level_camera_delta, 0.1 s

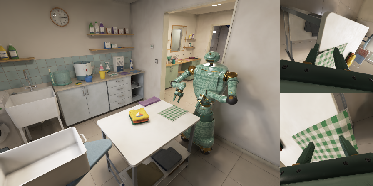R 445 743 1451, -33 92 -20, 84 39 38, 69. L 656 760 1314, -57 70 -43, -54 -71 -45, 40. Base. Camera 1637, -1 40 92, 100 2 0

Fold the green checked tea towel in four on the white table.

R513507521495492511493 L478500523501500498504 B500500500
